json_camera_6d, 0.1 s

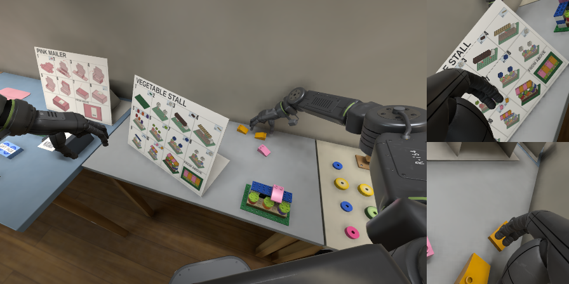R 215 -54 747, -1 64 77, -95 -25 20, 73, tips 12 -3 105, 20 82 105, 5 82 105, -8 34 56, -18 33 50. L -298 14 402, 0 64 77, -77 49 -41, 54, tips 12 -6 104, 20 -73 105, 6 -73 105, -8 -34 55, -18 -33 50. Base. Head -10 50. Camera 586, 0 -64 -77
{"right": {"position": [0.215, -0.054, 0.747], "rotation": [-0.317, 0.728, -0.608, -0.949, -0.246, 0.199], "gripper": 0.073, "thumb": [0.012, -0.003, 0.105], "index": [0.020, 0.082, 0.105], "middle": [0.005, 0.082, 0.105], "ring": [-0.008, 0.034, 0.056], "little": [-0.018, 0.033, 0.050]}, "left": {"position": [-0.298, 0.014, 0.402], "rotation": [0.641, 0.588, -0.493, -0.767, 0.492, -0.412], "gripper": 0.054, "thumb": [0.012, -0.006, 0.104], "index": [0.020, -0.073, 0.105], "middle": [0.006, -0.073, 0.105], "ring": [-0.008, -0.034, 0.055], "little": [-0.018, -0.033, 0.050]}, "base": [0.000, 0.000, 0.000], "head": [-0.175, 0.873]}

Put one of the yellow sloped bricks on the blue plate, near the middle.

{"right": {"position": [0.217, -0.047, 0.756], "rotation": [-0.317, 0.728, -0.608, -0.949, -0.237, 0.210], "gripper": 0.068, "thumb": [0.012, -0.001, 0.105], "index": [0.020, 0.077, 0.105], "middle": [0.005, 0.078, 0.105], "ring": [-0.008, 0.034, 0.056], "little": [-0.017, 0.033, 0.050]}, "left": {"position": [-0.298, 0.014, 0.402], "rotation": [0.642, 0.588, -0.493, -0.767, 0.492, -0.412], "gripper": 0.054, "thumb": [0.012, -0.006, 0.104], "index": [0.020, -0.073, 0.105], "middle": [0.006, -0.073, 0.105], "ring": [-0.008, -0.034, 0.055], "little": [-0.018, -0.033, 0.050]}, "base": [0.000, 0.000, 0.000], "head": [-0.175, 0.873]}
